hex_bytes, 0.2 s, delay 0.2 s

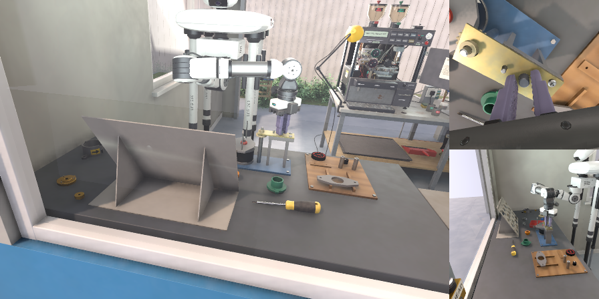R 228 365 954, 0 100 0, 83 0 55, 19. Base. Camera 517, 2 43 90, 100 -4 0

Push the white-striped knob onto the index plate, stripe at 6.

7F78237327FD8037F2D45800800800
